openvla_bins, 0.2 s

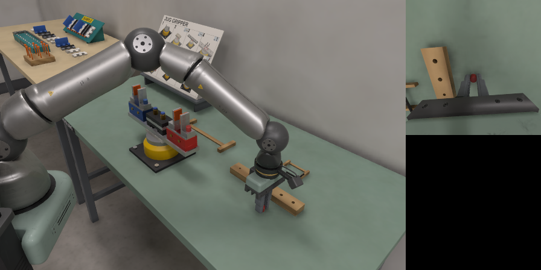R 163 195 851, 0 85 53, -75 35 -56, 15. Base. Camera 1433, 0 -85 -53

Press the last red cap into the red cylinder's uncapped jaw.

128 128 128 128 128 128 0 128 128 128
